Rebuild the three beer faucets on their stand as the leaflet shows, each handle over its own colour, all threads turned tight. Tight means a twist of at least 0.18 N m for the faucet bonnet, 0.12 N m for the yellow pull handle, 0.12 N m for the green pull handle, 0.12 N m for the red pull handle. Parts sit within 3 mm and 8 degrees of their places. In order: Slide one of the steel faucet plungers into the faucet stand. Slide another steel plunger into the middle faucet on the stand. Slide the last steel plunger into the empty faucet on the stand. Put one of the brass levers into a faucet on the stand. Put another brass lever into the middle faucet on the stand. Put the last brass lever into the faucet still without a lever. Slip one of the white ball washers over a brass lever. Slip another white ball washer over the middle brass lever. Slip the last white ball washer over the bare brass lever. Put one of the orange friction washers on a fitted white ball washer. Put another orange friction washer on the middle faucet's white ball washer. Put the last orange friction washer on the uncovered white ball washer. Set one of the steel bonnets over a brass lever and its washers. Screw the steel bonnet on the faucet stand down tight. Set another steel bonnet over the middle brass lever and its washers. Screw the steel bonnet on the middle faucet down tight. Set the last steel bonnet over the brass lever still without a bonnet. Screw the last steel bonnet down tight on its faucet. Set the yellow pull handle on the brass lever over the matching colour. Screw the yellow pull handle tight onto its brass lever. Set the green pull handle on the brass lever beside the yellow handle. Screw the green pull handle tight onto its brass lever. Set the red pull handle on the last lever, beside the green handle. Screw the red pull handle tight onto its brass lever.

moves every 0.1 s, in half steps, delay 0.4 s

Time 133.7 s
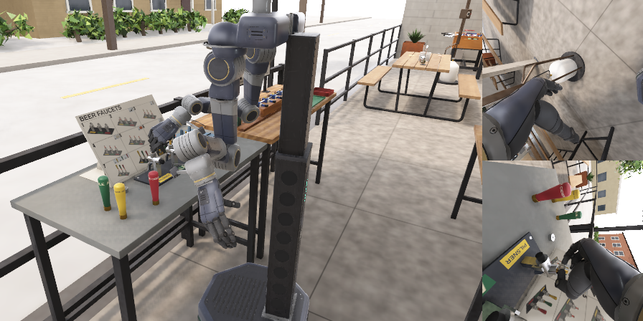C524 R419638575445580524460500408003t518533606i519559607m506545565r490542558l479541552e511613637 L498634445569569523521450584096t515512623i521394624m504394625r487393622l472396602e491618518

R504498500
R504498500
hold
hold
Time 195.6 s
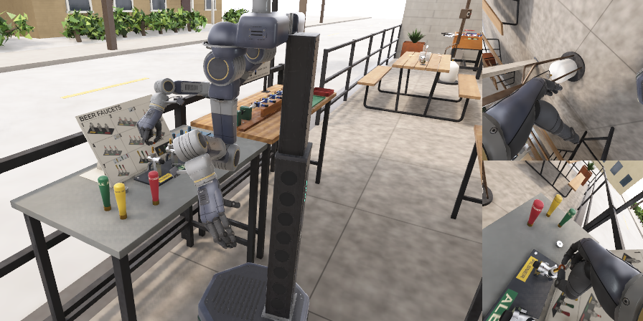C524 R416632577501600502451502413003t518533606i518559608m507544564r490542557l478542552e482596649 L498634445569569523521451584096t515512623i521394624m504394625r487393622l472396602e490617518

R500514500
R500514500
R500508500
R500504498
R500502498
R500502500
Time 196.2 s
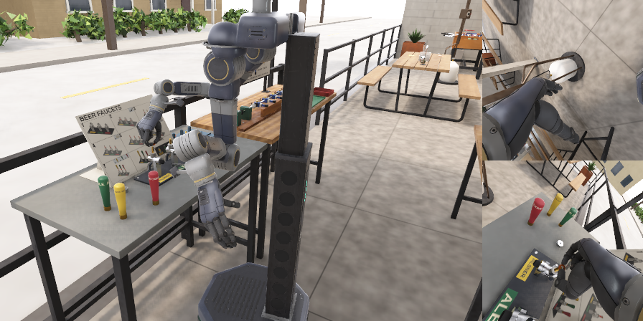C524 R415634577501600502452502412003t518533606i518559608m507544564r490542557l478542552e483596649 L498634445569569523521451584096t515512623i521394624m504394625r487393622l472396602e490617518

R502504500
R502504500
R504504502
hold
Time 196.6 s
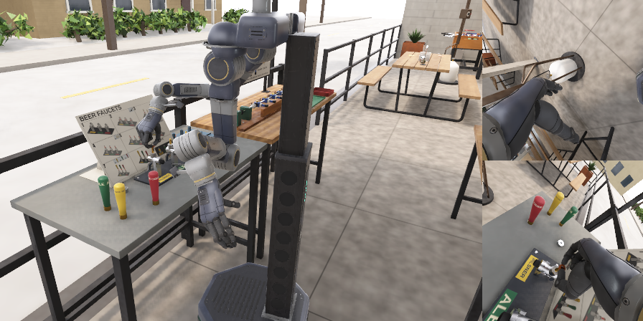C524 R415636577501600502452502412003t518533606i518559608m507544564r490542557l478542552e483596648 L498634445569569523521451584096t515512623i521394624m504394625r487393622l472396602e490617518

hold
hold
hold
hold
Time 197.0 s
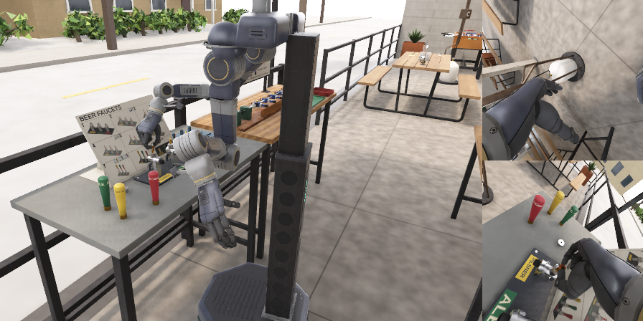C524 R415637577501600502452502412003t518533606i518559608m507544564r490542557l478542552e483597648 L498634445569569523521451584096t515512623i521394624m504394625r487393622l472396602e490617518

R502504500
R502510500
R502514500
R502514500
R502512500
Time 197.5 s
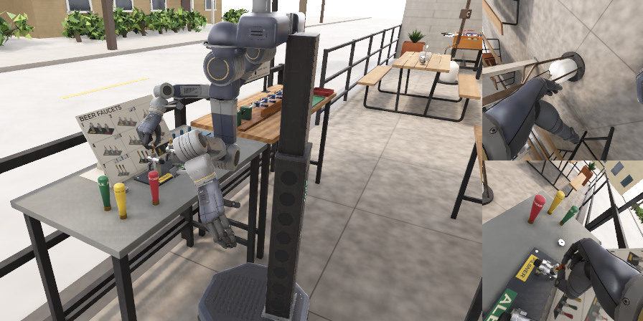C524 R415637577501600502452502412003t518533606i518559608m507544564r490542557l478542552e483597648 L498634445569569523521451584096t515512623i521394624m504394625r487393622l472396602e490617518

R502510500
R502508500
R502506500
R504504502
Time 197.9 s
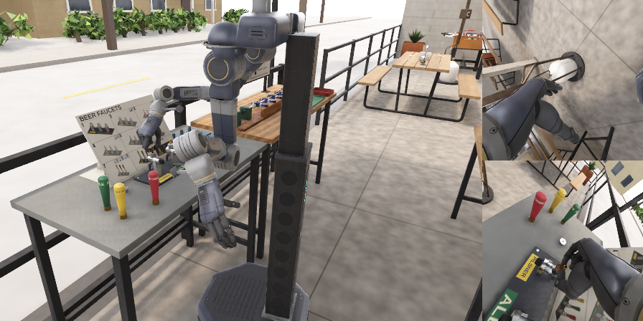C524 R415640577501600502452502412003t518533606i518559608m507544564r490542557l478542552e484598648 L498634445569569523521451584096t515512623i521394624m504394625r487393622l472396602e490617518

hold
hold
R502498500
hold
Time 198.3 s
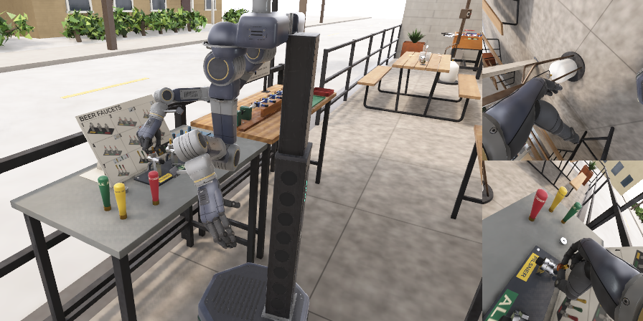C524 R415642577501600502452502412003t518533606i518559608m507544564r490542557l478542552e484598647 L498634445569569523521451584096t515512623i521394624m504394625r487393622l472396602e490617518

Rt500501500i500497499
Rt500501500i500499500
Rt500499500i500502500
Rt500497500i500503500
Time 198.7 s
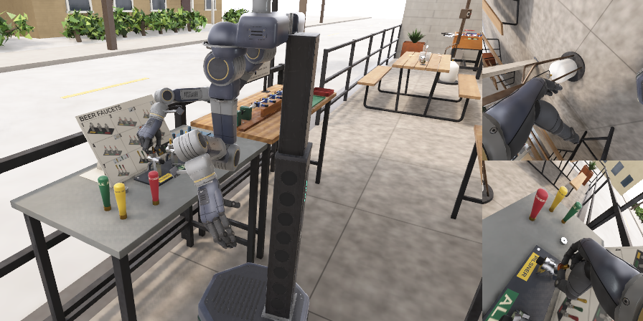C524 R415642577501600502452502412003t518533606i518559608m507544564r490542557l478542552e485598647 L498634445569569523521451584096t515512623i521394624m504394625r487393622l472396602e490617518

Rt500495500i500506500m500500501
Rt500497500m500499504r500499504l500500502
Ri499503500m500500506l501498505
Rm500500506l500499504
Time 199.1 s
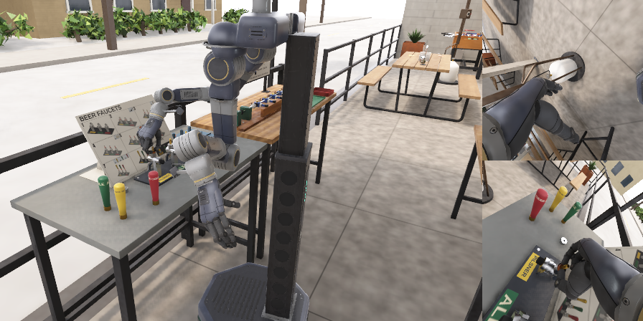C524 R415642577501600502452502412005t518532606i518561608m507544564r490542557l478542552e484598647 L498634445569569523521451584096t515512623i521394624m504394625r487393622l472396602e490617518

Rm500500505r500500502
Rm500500504r500500502l500500502
hold
Rt499500500r500500502
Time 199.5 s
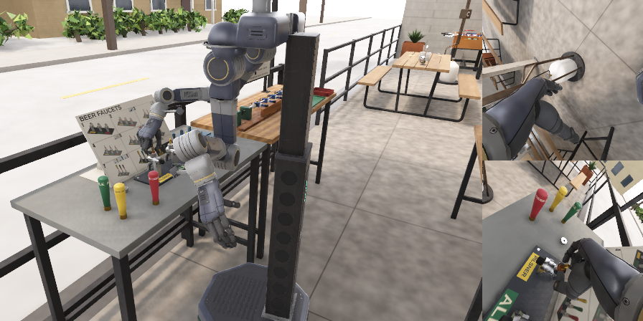C524 R415642577501600502452502412010t518529606i518565608m507544570r490541561l478540556e484598647 L498634445569569523521451584096t515512623i521394624m504394625r487393622l472396602e490617518

Rr500500502l500500501
R502490500
R502474500r500499501
R506460506r500499501l501499501
R509456517
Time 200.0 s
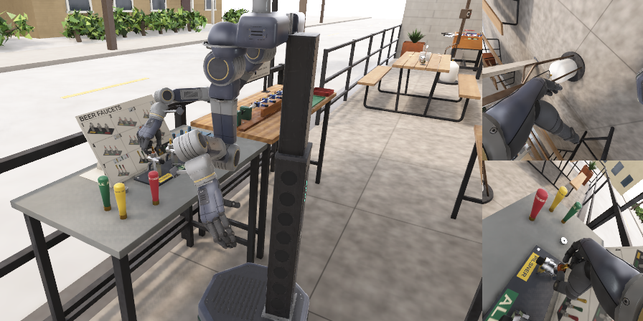C524 R415642577501600502452502412010t518529606i517565608m507544574r490541564l478540558e484598647 L498634445569569523521451584096t515512623i521394624m504394625r487393622l472396602e490617518

R516460537r500500501
R526466562e532496536
R535476578e550500539 Le494500502
R541486589e562506534
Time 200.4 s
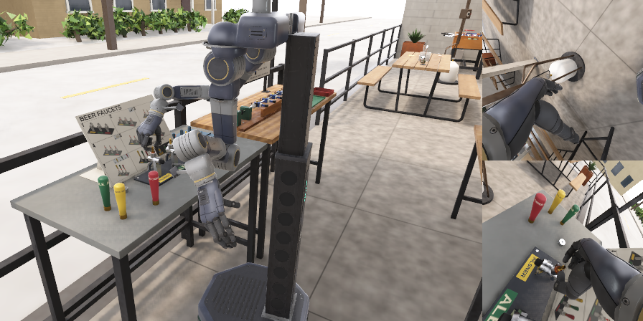C524 R415636578501600502452502412010t517529606i517565608m507544574r490540565l479539559e484597649 L497634445569569523521451584096t515512623i521394624m504394625r487393622l472396602e490617518

R542494593e568508528
R542502595e569508524 Le502500500
R540508593
R540512593
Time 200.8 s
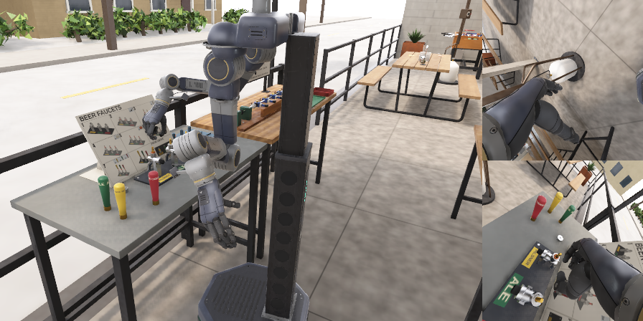C524 R421629592501600502452502412010t517529606i517565608m507544574r490540566l479539559e495597657 L498634445568569524521451584096t515512623i521394624m504394625r487393622l472396602e489617519

R540518593
R540522591
R540524591e552498507
R538526591e548494509
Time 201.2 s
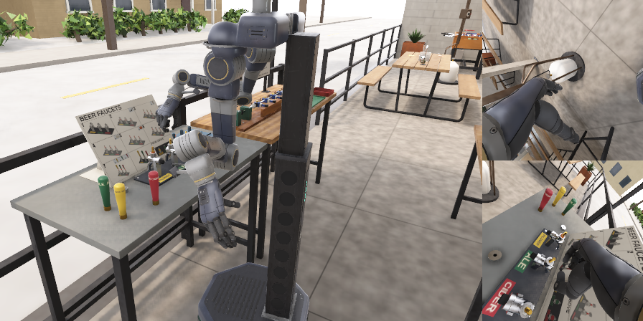C524 R430630613501600502452502412010t517529606i517565608m507544574r490540566l479539559e510600661 L498634445568569523521451584096t515512623i521394624m504394625r487393622l472396602e489617519

R538528591
R539530589
R537532586
R537534586
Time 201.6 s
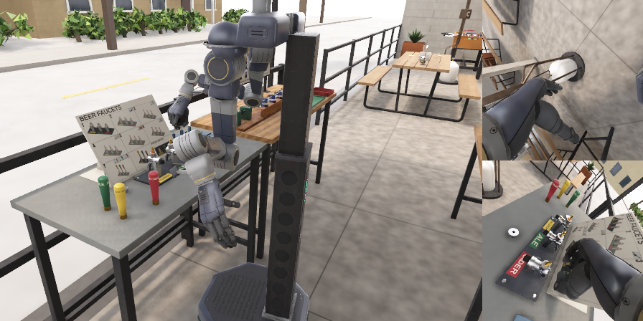C524 R438635633501600502452502412010t517529606i517565608m507544574r490540566l479539559e523600661 L498634445569569523521451584096t515512623i521394624m504394625r487393622l472396602e490617519

R539538587e519488511
R537540584e515486513
R535540584e507486512
R535542580e501488514
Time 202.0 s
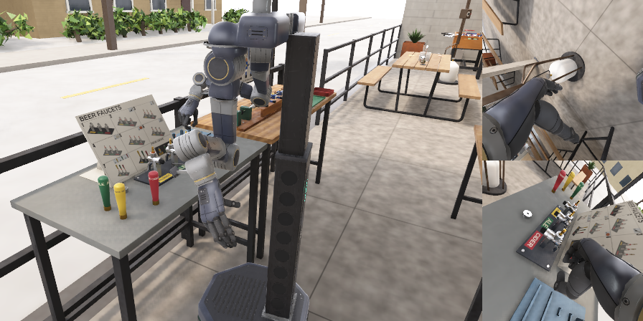C524 R446642653501600502452502412010t517529606i517565608m507544574r490540566l479539559e529599662 L498634445568569523521451584096t515512623i521394624m504394625r487393622l472396602e490617519

R533542574502500500500e497488514 Le500500500
R528536564e491488513
R523530552e489488511
R518526535
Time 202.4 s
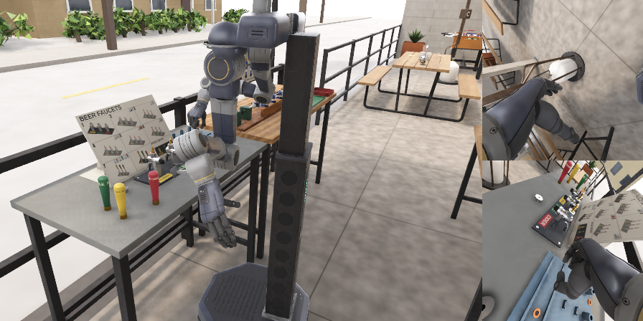C524 R454652672501600501452502412010t517529606i517565608m507544574r490540566l479539559e531596665 L498634445568569523521451584096t515512623i521394624m504394625r487393622l472396602e491617518

R512518525
R509512519
R507508512
hold
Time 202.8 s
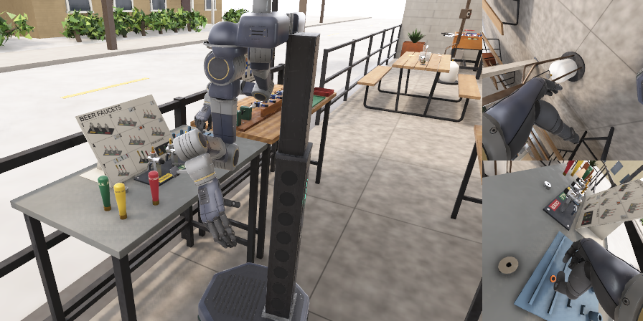C524 R460660686501600502452502412010t517529606i517565608m507544574r490540566l479539559e529594667 L498634445568569523521451584096t515512623i521394624m504394625r487393622l472396602e489617519

hold
hold
hold
hold
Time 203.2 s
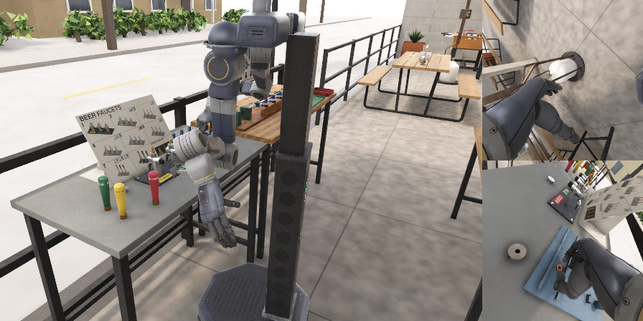C524 R461663690501600502452502412010t517529606i517565608m507544574r490540566l479539559e527593668 L498634445568569523521451584096t515512623i521394624m504394625r487393622l472396602e489617519

hold
hold
hold
R500500496
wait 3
R498508496
R495516492500502500500
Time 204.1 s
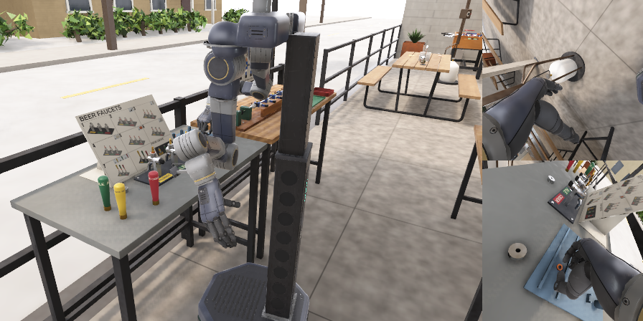C524 R461663689501600502452502412010t517529606i517565608m507544574r490540566l479539559e528594668 L498634445568569523521451584096t515512623i521394624m504394625r487393622l472396602e489617519

R493518492
R496516496
R500512496
R500508498
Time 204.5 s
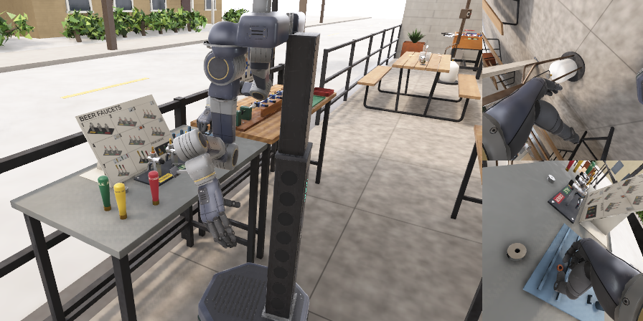C524 R460665689501600502451502413010t517529606i517565608m507544574r490540566l479539559e527594667 L498634445568569523521451584096t515512623i521394624m504394625r487393622l472396602e489617519

hold
hold
hold
Rt500505500i500495500
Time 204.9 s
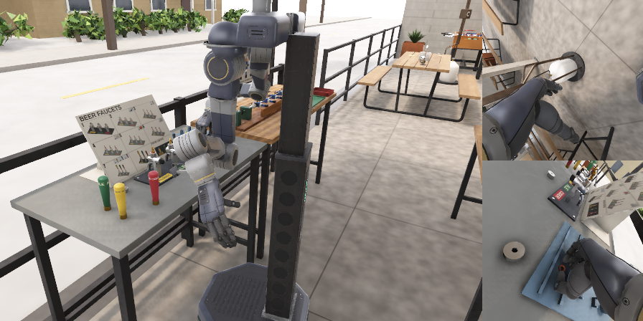C524 R459668688501600502451502413010t517529606i517565608m507544574r490540566l479539559e525595667 L498634445568569523521451584096t515512623i521394624m504394625r487393622l472396602e489617519

hold
Ri501495500
Ri501495500
Rt500501500i500495500
R502500498t500498499i500499499
Rt501501498i501497497m500500498r500500498l500500499
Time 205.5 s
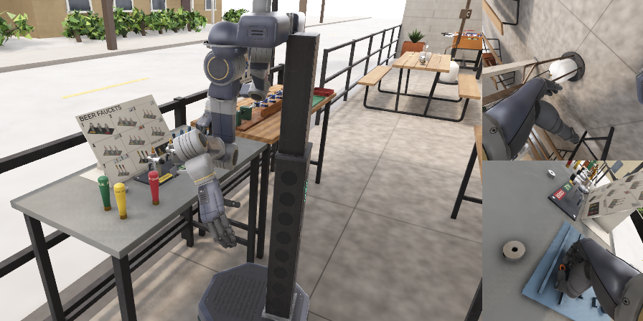C524 R459668688501600502451502413004t517533606i518561608m507544574r490540566l479539559e525595667 L498634445568569523521451584096t515512623i521394624m504394625r487393622l472396602e489617519

R502502498t501502498m500500497r500500497l500500497
R502502498t501504499i501496499m500500497
R502502498t500503499m500500497r500500497l501500497
Rm500500497r500500497
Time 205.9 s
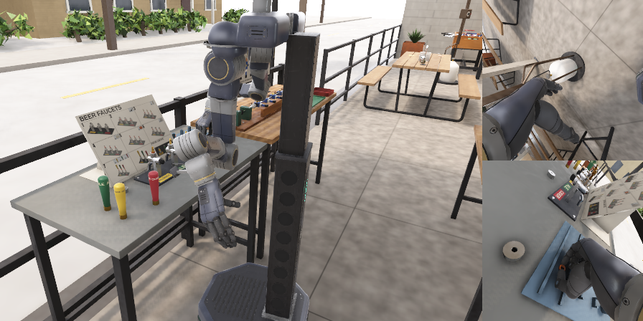C524 R459668688501600502451502413004t517532606i518559608m507544574r490540566l479539559e525595667 L498634445568569523521451584096t515512623i521394624m504394625r487393622l472396602e489617519

R502504498i500496498m500500497l501501498
Rm500500497r500500497l500501498
hold
Rm500500497r499501498l500501498
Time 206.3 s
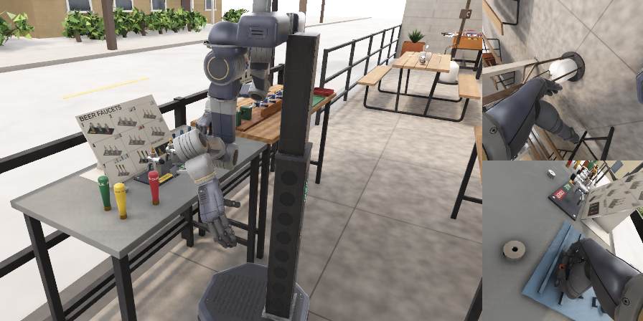C524 R459668688501600502451502413003t518533606i519559608m507544570r490540562l479539556e525595667 L498634445568569523521451584096t515512623i521394624m504394625r487393622l472396602e489617519

hold
hold
R502498498r500501499
R502494498
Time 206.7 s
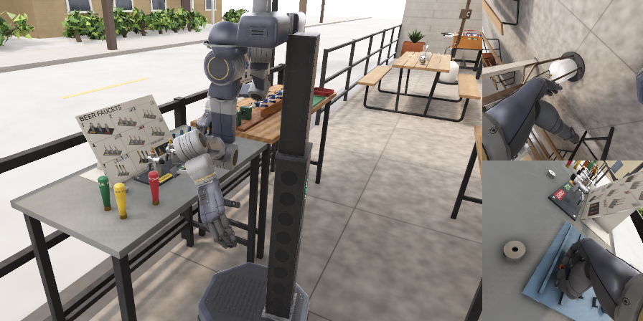C524 R460668688501600502451502413003t518533606i518559608m507544566r491540559l479540553e525595667 L498634445568569523521451584096t515512623i521394624m504394625r487393622l472396602e489617519

R500490498
R500484498
R502478496
R500476494
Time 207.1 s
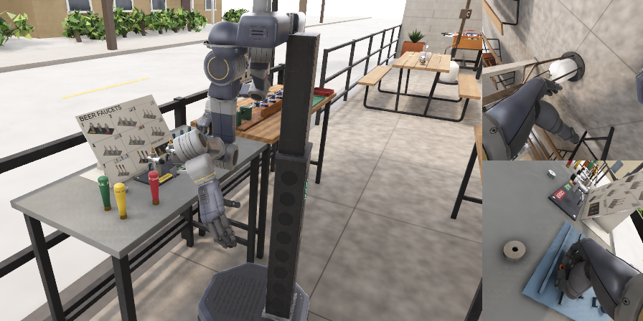C524 R460668688501600502451502413003t518533606i518559608m507544564r490541558l479541552e525595667 L498634445568569523521451584096t515512623i521394624m504394625r487393622l472396602e489617519

R497476486
R493474480
R490472467
R489466457
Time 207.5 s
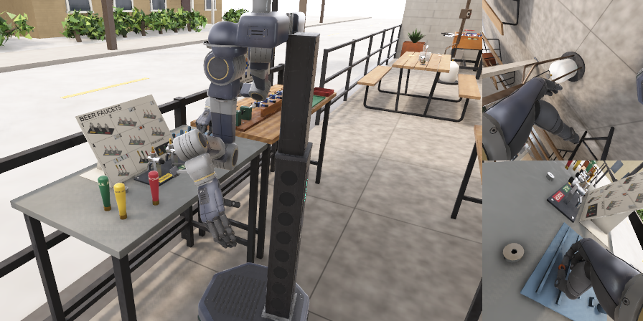C524 R460664688501600502451502413003t518533606i518559608m507544564r490542558l479541552e527595667 L498634445568569523521451584096t515512623i521394624m504394625r487393622l472396602e489617519

R483460447
R480456441e510506493
R480458437e508504493
R478460435e503508490
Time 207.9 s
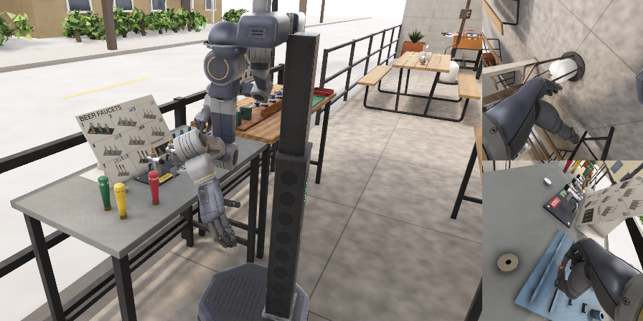C524 R457658682501600502451503413003t518533606i518559608m507544564r490542558l479541552e530596665 L498634445569569523521451584096t515512623i521394624m504394625r487393622l472396602e489617519

R478462433e499510490
R478464431e495508492
R478464431e490506493
R476466428
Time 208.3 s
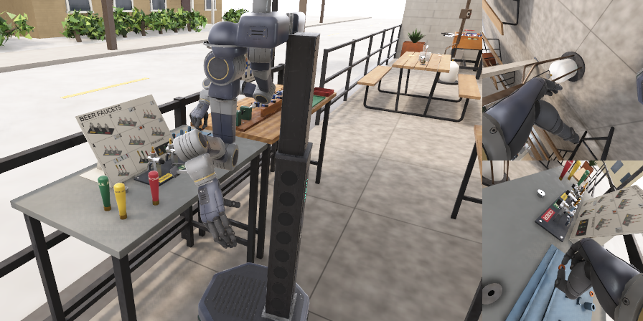C524 R453649669501600503451503413003t518533606i518559608m507544564r490542558l479541552e531598663 L498634445568569523521451584096t515512623i521394624m504394625r487393622l472396602e488617519

R476470428
R476472428
R476474428
R477476426
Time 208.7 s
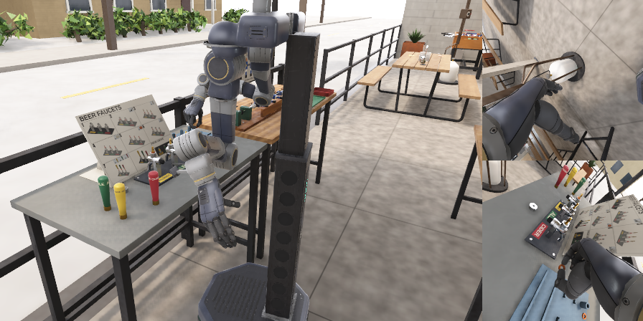C524 R447641654501600502451503413003t518533606i518559608m507544564r490542558l479541552e529600661 L498634445569569523521451584096t515512623i521394624m504394625r487393622l472396602e488617519

R477478426e470500502
R477480426t499502499i501495498m500501500
R477482426
R475486426
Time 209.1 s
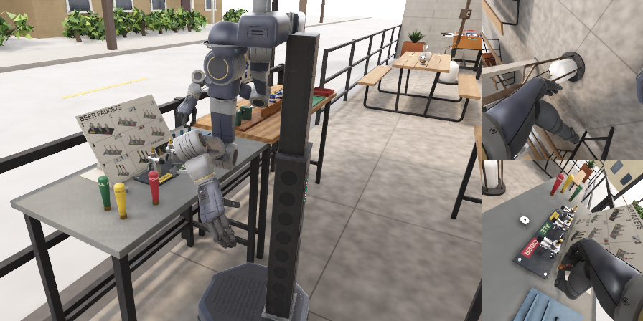C524 R442635638501600502451503413003t518533606i518559608m507544564r490542558l479541552e524601660 L498634445569569523521451584096t515512623i521394624m504394625r487393622l472396602e488617519

R474492428
R478496431
R482500439
R485504449e468496496
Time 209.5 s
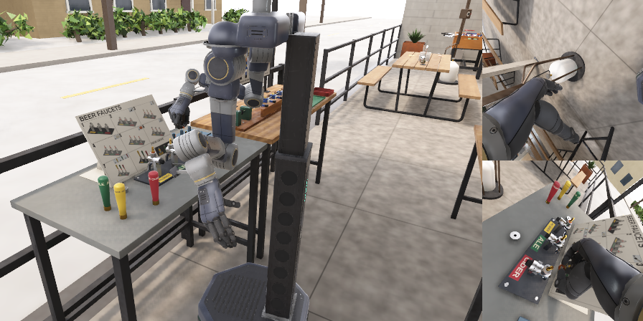C524 R436631621502600502451503413003t518533607i518558608m507545564r490542558l479541552e515601659 L498634445568569523521451584096t515512623i521394624m504394625r487393622l472396602e488617519

R488506463e476496497
R492508473
R495508480
R497506486
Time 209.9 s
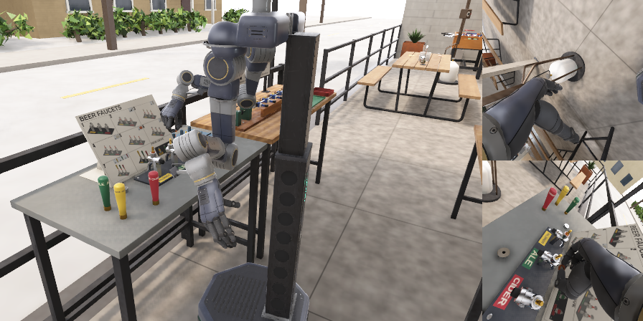C524 R431631607502600502451503413003t518533607i518558608m507545564r490542558l479541552e507601658 L497634445569569523521451584096t515512623i521394624m504394625r487393622l472396602e489617519

R500502492
hold
hold
hold
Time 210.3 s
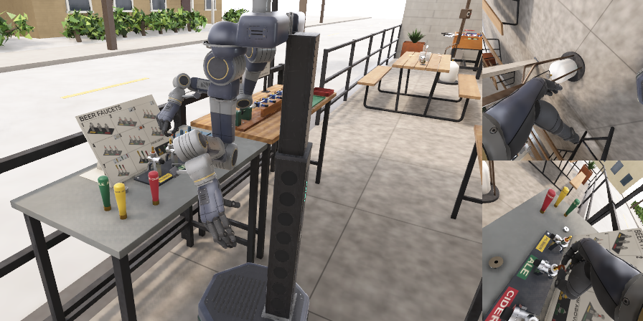C524 R429633601501600502451503413003t518533607i518558608m507545564r490542558l479541552e505601656 L498634445569569523521451584096t515512623i521394624m504394625r487393622l472396602e488617519

hold
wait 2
R502500502
hold
hold
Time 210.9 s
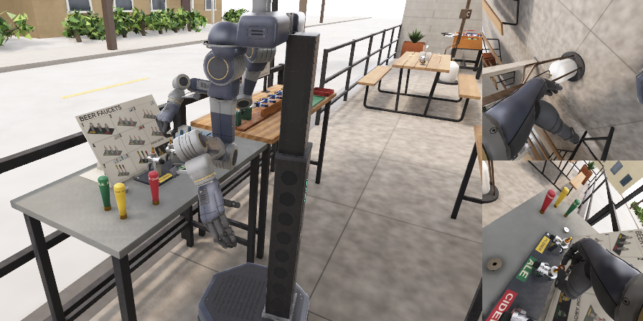C524 R429633600501600502451502413003t518533607i518558608m507545564r490542558l479541552e505602656 L498634445569569523521451584096t515512623i521394624m504394625r487393622l472396602e488617519

R502498500
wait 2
R500504498
R500508498t498503498
R500508498
R500508500
R500506500
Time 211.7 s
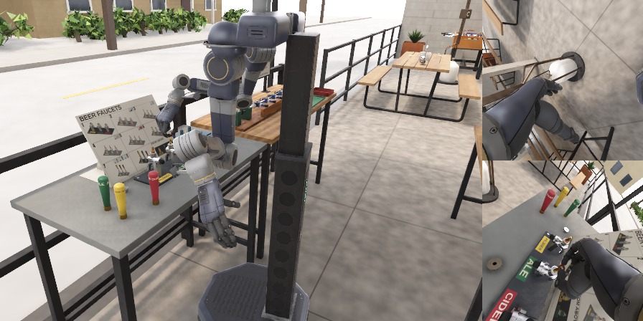C524 R428633601501600502451502413003t518533607i518558608m507545564r490542558l479541552e505602656 L498634445569569523521451584096t515512623i521394624m504394625r487393622l472396602e488617519

R500502500
R500502498
R500502500
R502504500
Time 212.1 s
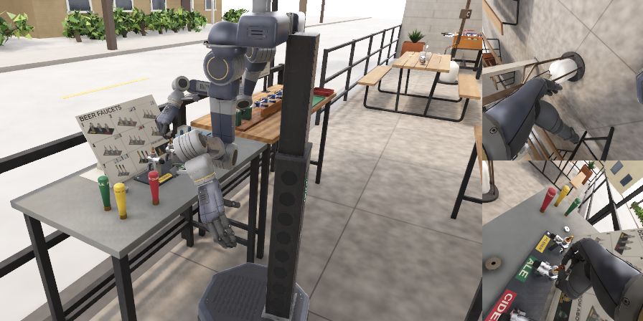C524 R428635600501600502451503413003t517533607i518558608m507545564r490542558l479541552e505602655 L498634445569569523521451584096t515512623i521394624m504394625r487393622l472396602e488617519

R502504500
hold
hold
R502500500
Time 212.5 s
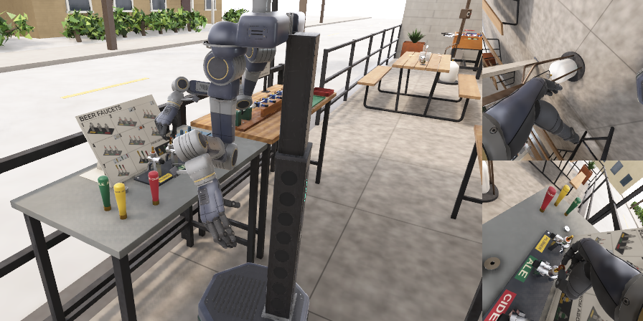C524 R428636600501600502451502413003t517533607i518558608m507545564r490542558l479541552e505602655 L498634445569569523521451584096t515512623i521394624m504394625r487393622l472396602e488617519

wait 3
R502504500
R502510500
R504512500
R502512500
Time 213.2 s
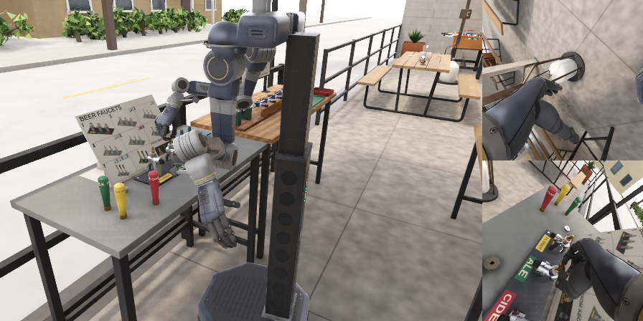C524 R428637600501600502451502413003t517533607i518558608m507545564r490542558l479541552e505602655 L498634445569569523521451584096t515512623i521394624m504394625r487393622l472396602e488617519

R502512500
R502512498
R502510500
R502506500
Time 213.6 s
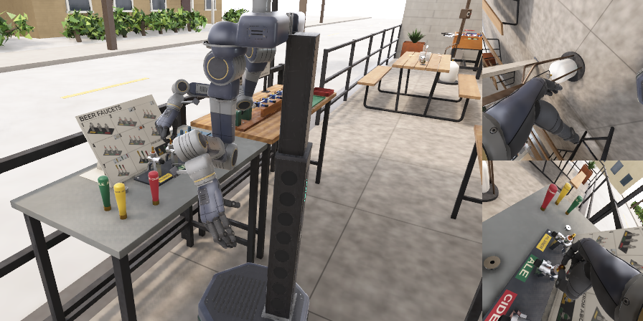C524 R428639600501600502451503413003t517533607i518558608m507545564r490542558l479541552e506603654 L498634445569569523521451584096t515512623i521394624m504394625r487393622l472396602e488617519

R502502500
hold
R502500500t501502498
hold
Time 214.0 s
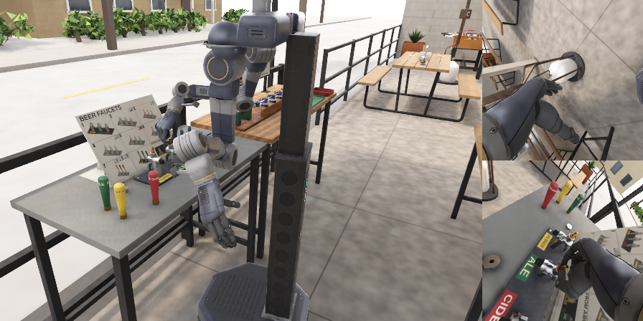C524 R428642600501600502451502413003t517533607i518558608m507545564r490542558l479541552e506604653 L498634445569569523521451584096t515512623i521394624m504394625r487393622l472396602e488617519

Ri500497498
Rt499501500i500499500
Rt499499500i500501500
Rt499497501i500502500
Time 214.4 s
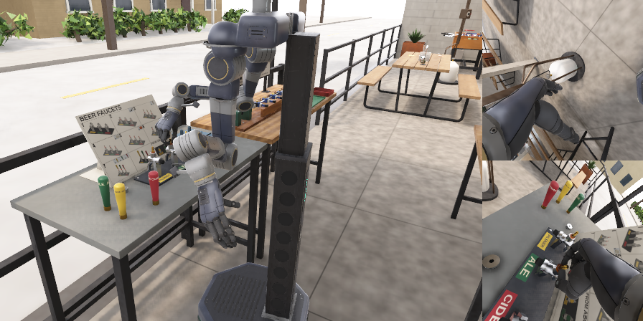C524 R428642600501600502451502413003t517533606i518558608m507545564r490542558l479541552e506604653 L498634445569569523521451584096t515512623i521394624m504394625r487393622l472396602e488617519

Rt500496501i500504500
Rt500497500i499506500m500499504r500500502l500499503
Rt501498499m500500506l500499504
Rm500500506r500499506l500499503
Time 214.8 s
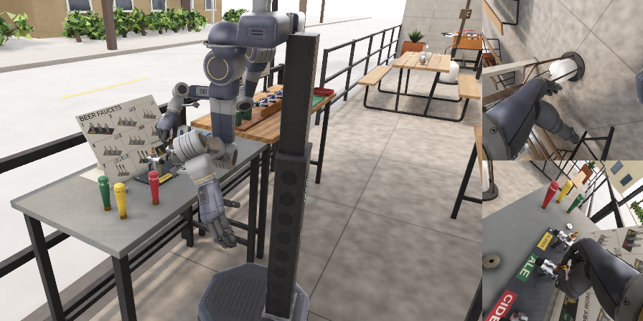C524 R428642600501600502451502413005t516532607i518559608m507545564r490542558l479541552e506604653 L498634445569569523521451584096t515512623i521394624m504394625r487393622l472396602e488617519

Rm499500505
Rm499499504r500499505l500500502
Rr500500502
Ri500500499r500500502
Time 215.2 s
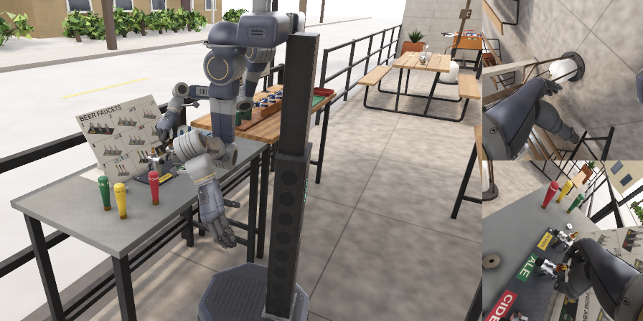C524 R428642600501600502451502413011t517529606i517565608m507544570r490541561l478540556e506604653 L498634445569569523521451584096t515512623i521394624m504394625r487393622l472396602e488617519

Rl500500502
R502496500
R502480500
R504464502l501499501
R505458512502504500500
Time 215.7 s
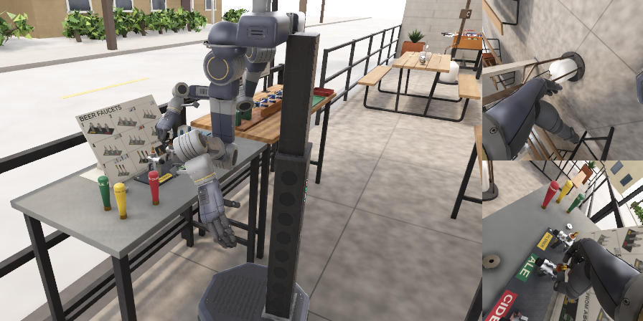C524 R428642600501600502451502413011t517529606i517565608m506543574r490541566l478540558e506604653 L498634445569569523521451584096t515512623i521394624m504394625r487393622l472396602e488617519

R506460526500510500500
R509466553500516500500e523494517
R513474579500522500500e539496518
R514482593500526500500e547500513
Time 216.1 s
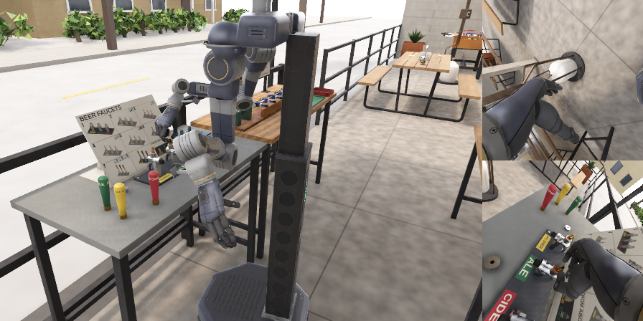C524 R428635601501600503450503413011t517529606i517565607m506543574r490541566l479539560e505602655 L498634445569569523521451584096t515512623i521394624m504394625r487393622l472396602e488617519

R514488599500528500500e546500507
R510492601500528500500e540498506
R508496601500528500500e534496506
R506502603500528498500
